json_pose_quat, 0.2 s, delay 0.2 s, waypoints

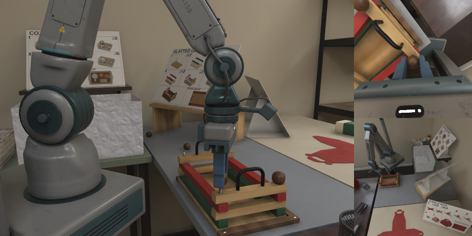R 194 -300 116, 0 1 -100, -98 -18 0, 27. Base. Camera -311 -479 350, 86 47 -20, 48 -88 -2
{"arm": {"position": [0.194, -0.300, 0.116], "rotation": [0.002, -0.768, 0.640, 0.002], "gripper": 0.027}, "base": [0.000, 0.000, 0.000]}

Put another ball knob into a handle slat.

{"arm": {"position": [0.194, -0.300, 0.105], "rotation": [0.001, -0.768, 0.640, 0.001], "gripper": 0.000}}
